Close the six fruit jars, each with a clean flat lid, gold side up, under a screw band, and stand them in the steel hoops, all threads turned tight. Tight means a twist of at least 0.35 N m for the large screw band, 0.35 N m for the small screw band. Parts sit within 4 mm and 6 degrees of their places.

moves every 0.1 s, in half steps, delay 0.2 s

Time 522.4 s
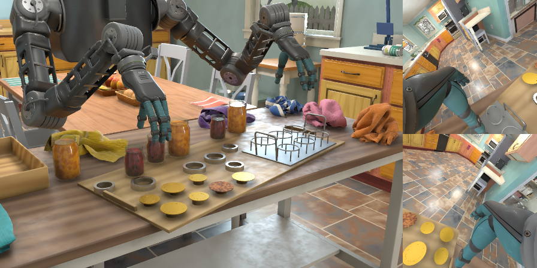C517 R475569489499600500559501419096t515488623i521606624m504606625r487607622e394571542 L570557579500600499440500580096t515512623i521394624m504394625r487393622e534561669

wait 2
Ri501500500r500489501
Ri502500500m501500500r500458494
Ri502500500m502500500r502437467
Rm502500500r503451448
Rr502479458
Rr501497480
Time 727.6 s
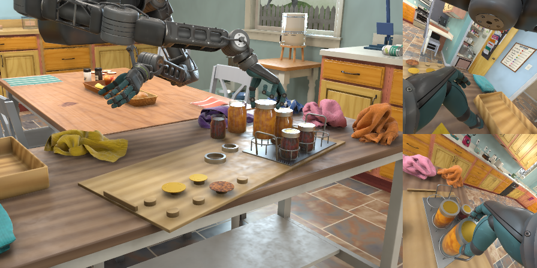C517 R553578595500600500600500494062t515509625i524586626m506586626r490543556e444514566 L428566578419542460456500590086t515504624i521403626m504403626r488402622e484570702

hold
R502494500i498482498
L502500500
L504500499
hold
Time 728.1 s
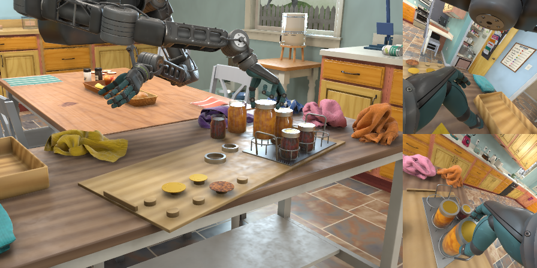C517 R553578594500600500600500494062t515509625i524586626m506586625r490543556e444514566 L428566578419542460456500590086t515504624i521403626m504403626r488402622e484570702

hold
hold
R504502499
R508510499
R506516499t501535493
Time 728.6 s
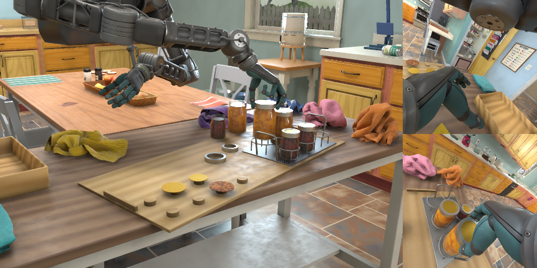C517 R554579594500600500600500494062t515509625i524586626m506586625r490543556e444515566 L429566578419542460456500590086t515504624i521403626m504403626r488402622e484570702

R504516499
R502510500
hold
hold
hold
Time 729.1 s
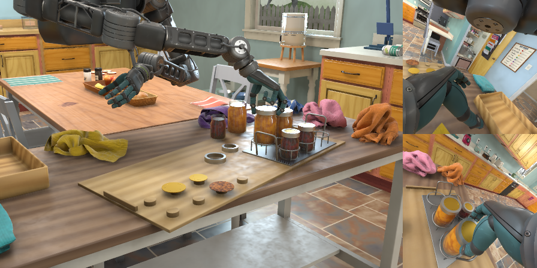C517 R554583594500600500600500494062t514509625i524586626m506586625r490543556e445517568 L429566578419542460456500590086t515504624i521403626m504403626r488402622e484570702

hold
hold
R502492500
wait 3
R504512499
R504528499
R502530500
R500520500
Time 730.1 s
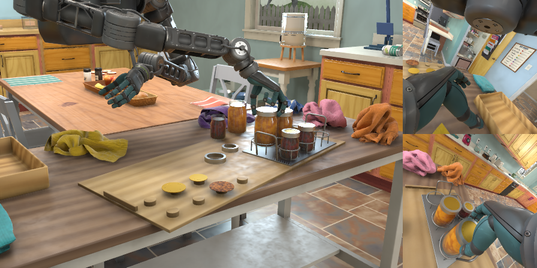C517 R555587594500600500600500494062t514509625i524586626m506586625r490543556e445519570 L429566578419542460456500590086t515504624i521403626m504403626r488402622e484570702

R502506500
hold
Rt502534493m501483497
R502498498
R502504498t501526496i498487499m501487498
Rt500509500i499496500m500496500
Rt500499500i500502500m499501500
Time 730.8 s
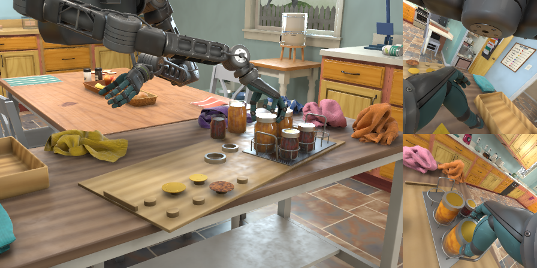C517 R555590594500600500600500494062t514508624i524585625m506585625r490543556e445520572 L429566578419542460456500590086t515504624i521403626m504403626r488402622e484570702

Rt500498500i500504500m499504500
Rt500497500i500506500m500506500
Rt500489500i500511500m500511500r500498504
Rt501492500i500506500m501506500r500497506
Rt501497500i500502500r500498507
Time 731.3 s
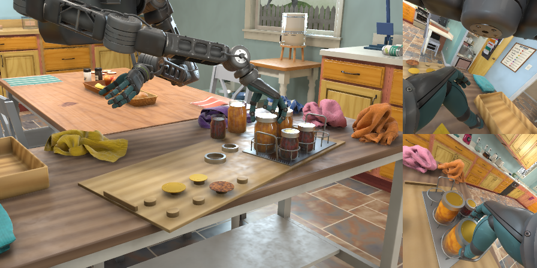C517 R555590594500600500600500494081t514499625i524595626m506594626r490541558e445520572 L429566578419542460456500590086t515504624i521403626m504403626r488402622e484570702

Rr500500506
Rt500502500i500499500m500499500
hold
Rr500500501
hold
hold
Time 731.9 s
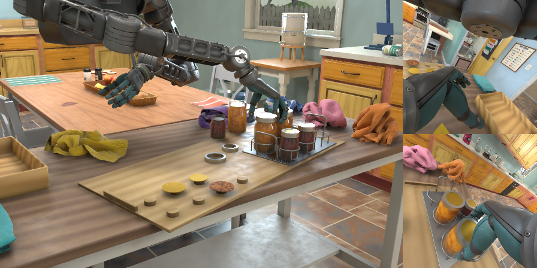C517 R555590594500600500600500494080t515499625i524594626m506594626r490540566e445520572 L429566578419542460456500590086t515504624i521403626m504403626r488402622e484570702

R500496500
R500476500
R500454500
R500444500
R500446500e502470482
R498468500
R500488502
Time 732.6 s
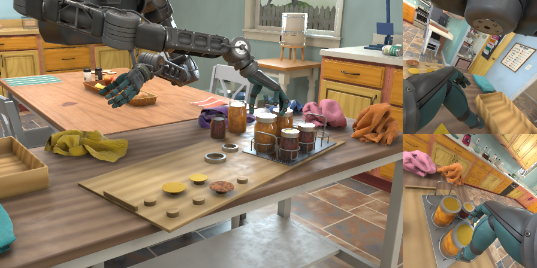C517 R555580594500600500600500494080t515499624i524594626m506594626r490540566e445515567 L429566578419542460456500590086t515504624i521403626m504403626r488402622e484570702

hold
R500500500
hold
B500500505
B500500514
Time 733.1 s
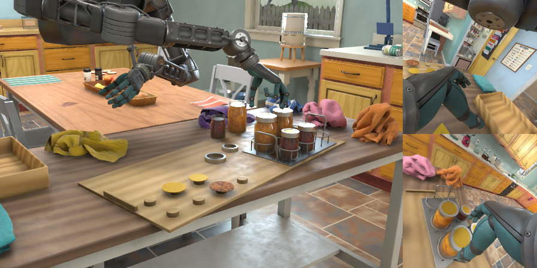C517 R555578594500600500600500494080t515499624i524594626m506594626r490540566e445514567 L429566578419542460456500590086t515504624i521403626m504403626r488402622e484570702

B500500524
B500500534
L500500500 B500500543
B500500552
B500500559
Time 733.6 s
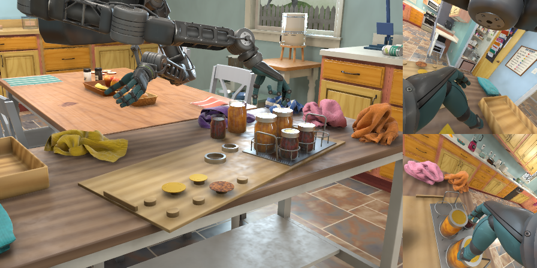C517 R560578610500600500600500504080t515499624i524594626m506594626r490540566e453514572 L436566581423542452447500585086t515504624i521403626m504403626r488402622e478570710

B500500565
B500500571
B500500575
B500500578
B500500580
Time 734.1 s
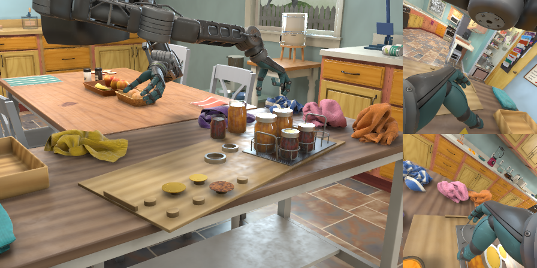C517 R565578655500600500595500531080t515499624i524594626m506594626r490540566e472514587 L455566593439542433426500567086t515504624i521403626m504403626r488402622e462570727

B500500580
B500500579
B500500577
B500500575
B500500570
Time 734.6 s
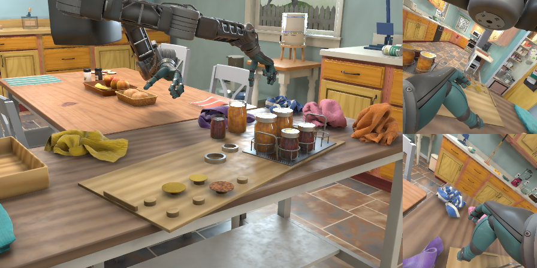C517 R557578703500600500581500558080t515499624i524594626m506594626r490540566e488514610 L470566611462542418409500542086t515504624i521403626m504403626r488402622e437570741

B500500564
B500500557
B500500549
B500500541
B500500532
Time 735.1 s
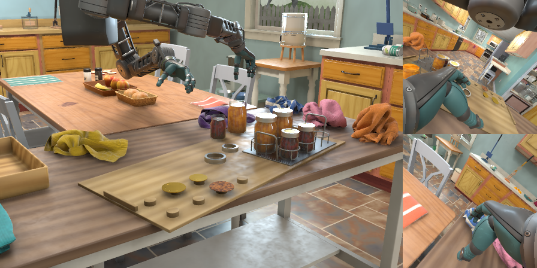C517 R543578735500600500567500574080t515499624i524594626m506594626r490540566e496514631 L478566627481542411402500521086t515504624i521403626m504403626r488402622e415570746

B500500522
B500500512
hold
hold
hold
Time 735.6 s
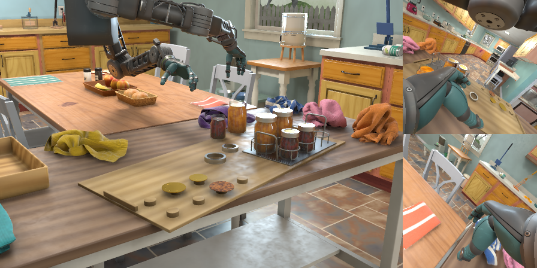C517 R538578743500600500562500578080t515499624i524594626m506594626r490540566e497514638 L479566631486542410401500515086t515504624i521403626m504403626r488402622e408570747

hold
hold
hold
Re494522499
Re490536499
R498502500e488538500
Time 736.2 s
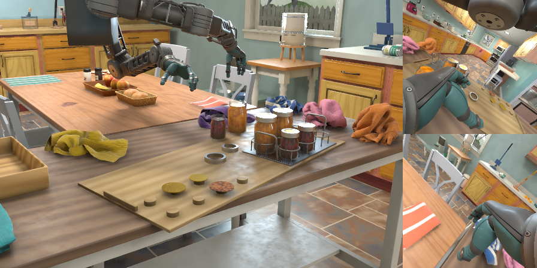C517 R538577743500600500562500578080t515499624i524594626m506594626r490540566e497516637 L479565631486542410401500515086t515504624i521403626m504403626r488402622e409570747

Re486536502
Re482534504
R500498502e481532507
R500500500e484526504
hold
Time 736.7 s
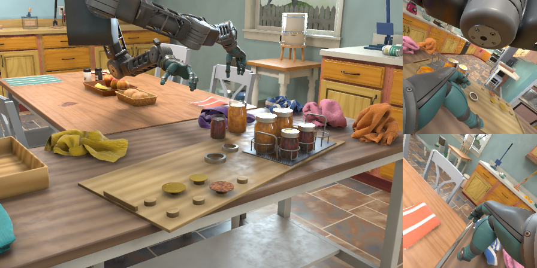C517 R538577743500600500562500578080t515499624i524594626m506594626r490540566e493526638 L479565631486542410401500515086t515504624i521403626m504403626r488402622e409570747

hold
hold
hold
hold
R494502475500494500500t500503500i500499500m500499500e521504465
R488504445500490500500t500513501i499494501m500494500r500500498e544504423
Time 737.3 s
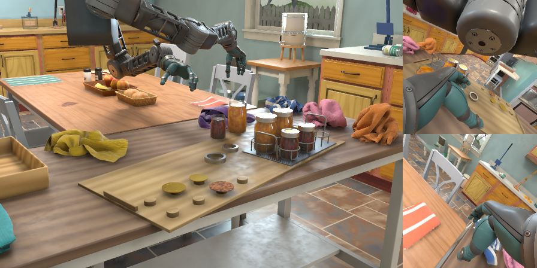C517 R537578743500600500562500578080t515499625i524594626m506594626r490540566e492527638 L479566631486542410401500515086t515504624i521403626m504403626r488402622e409570747

R483510407500484500500t500505500i500498500m500497499r501500500e553508384
R474512382500478502500t501514500i499492500m500492499r500500498e546518363
R468514371498476502500t500494499i500502499m500502500r500500501e525530355
R468514369498476502500e507532360
R468512371500476502500r500500502e497520363
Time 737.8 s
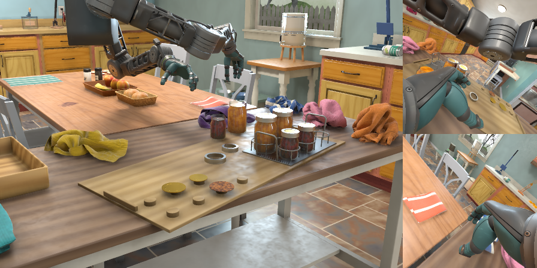C517 R531580715501600500547499588067t515508625i523590626m506590625r490540565e502531608 L479566631486542410401500515086t515504624i521403626m504403626r488402622e409570747

R470512369500476502500e491506364
R470512369498476502500
R470512369498478502500
R470512371500478502500
R470512369500476502500
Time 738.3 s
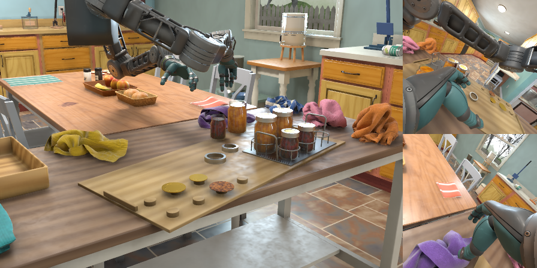C517 R523583681501600501528499596076t515502624i523592625m506592625r490540566e499533572 L479566631486542410401500515086t515504624i521403626m504403626r488402622e409570747

R470512369498476502500
R470510371498476502500
R472510371500476502500
R472510371500476502500
R470512371498478500500
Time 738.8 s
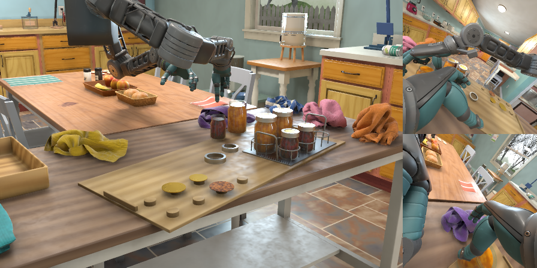C517 R515586646500600501506499600076t515502624i523592625m506592625r490540566e484524542 L479566631486542410401500515086t515504624i521403626m504403626r488402622e409570747

R470512373500478500500
R470510373500476502500
R472510373500476502500
R472512373498476500500
R472512373498476500500
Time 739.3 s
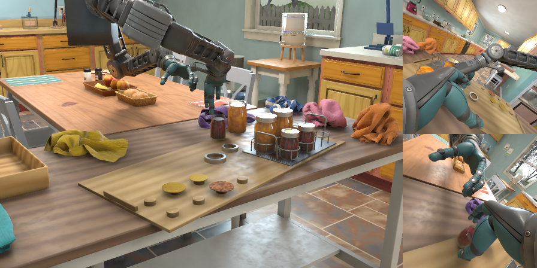C517 R507589611500600501484499599076t515502624i523592625m506592625r490540566e465508523 L479566631486542410401500515086t515504624i521403626m504403626r488402622e409570747

R470510373500476500500
R473510375500478500500
R473512375500478500500
R470512373500476500500e462466491
R470512373500476500500
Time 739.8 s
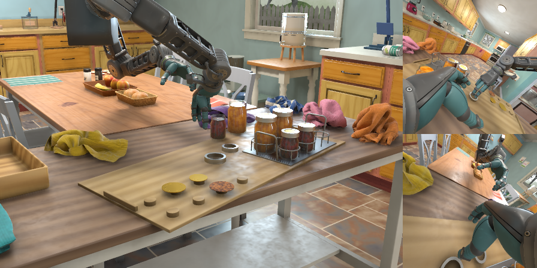C517 R500591580500600500466500594076t515502624i523592625m506592625r490540566e452492517 L479566631486542410401500515086t515504624i521403626m504403626r488402622e409570747

R473512375500476500500
R472512373498476500500
R472510373498476500500
R470512373498476500500
R473514375498476500500
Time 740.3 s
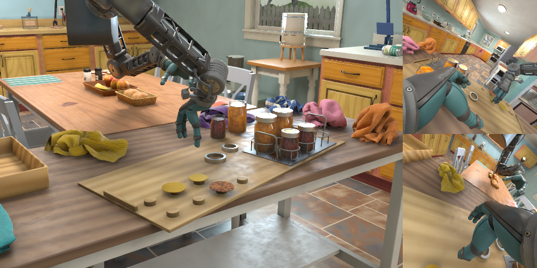C517 R492594545500600501446499584076t515502624i523592625m506592625r490540566e445486516 L479566631486542410401500515086t515504624i521403626m504403626r488402622e408570747

R473522377498476500500
R474532386500478500500
R483542422500482498500
R492546459498486498500
R498530486
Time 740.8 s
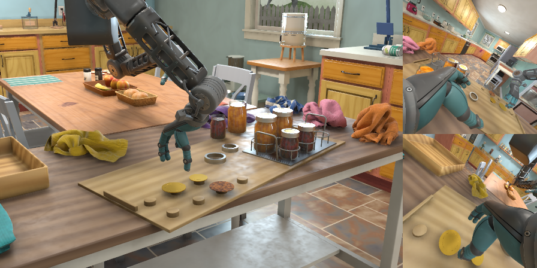C517 R485602514500600501429500571076t515502624i523592625m506592625r490540566e447489516 L479566631486542410401500515086t515504624i521403626m504403626r488402622e408570747

R500510498
hold
hold
R502516502500500502500
R502530500502500502500
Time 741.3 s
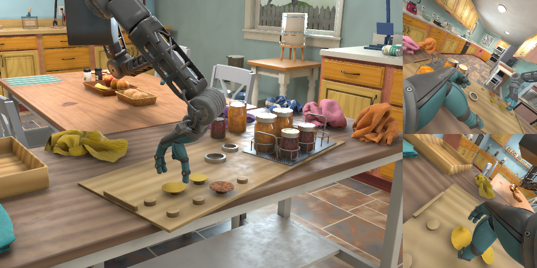C517 R485605513500600500428500569076t515502624i523592625m506592625r490540566e449491516 L479566631486542410401500515086t515504624i521403626m504403626r488402622e408570747

R502538502502500502500
R500540500502500502500
R500534500
R500522500
R500510500
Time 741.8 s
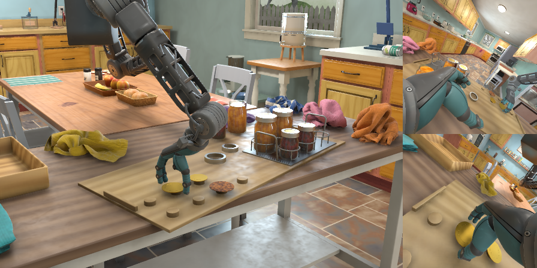C517 R485615513498600502428497569076t515502624i523592625m506592625r490540566e454499518 L479566631486542410401500515086t515504624i521403626m504403626r488402622e408570747

hold
hold
R498496500t500507500i500494500m500495500 L520502513t500504500i500495500m500495500r500495500
R498490500 L542504527502502500500
Ri500494500m500495500 L570504543504502499500t500503500
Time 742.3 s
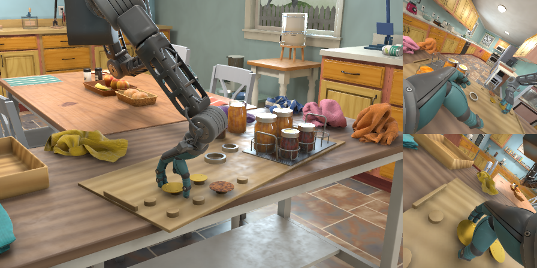C517 R484614513499600502428498569069t515505624i523589625m506590625r490540566e454499518 L482566632486543411401500516092t515507624i521399626m504400626r488399622e410569748

R502496500t500503500i500496500m500495500 L592504554504502499500t500501500
Rt500503500i500498500m500499500r500500499 L601506563504502499500
Rt500502500i500498500m500497500r500499500 L604508564504502499500
Rt500503500i500498500m500499500r500500499 L603508563506502499500
Rr500500498 L603508563506504499500
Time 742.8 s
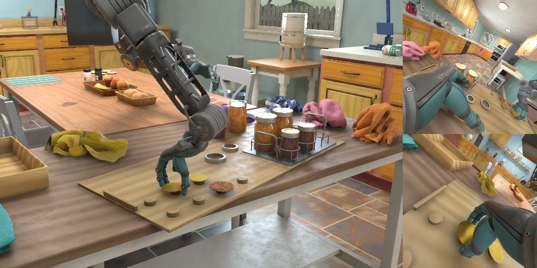C517 R485614513498600502428498569060t515510624i523584625m506585625r490540566e454498517 L507568647484546413402500518095t515509624i521398625m504398626r488397622e426559757

Rt500503500i500498500m500499500 L601508561504504499500
R500496500r500500498 L599514559504502499500
R500484500i500498500m500498500 L590536554504502499500
R501470504 L577562546504502497500
R507448521m500499500 L550588529506502497500
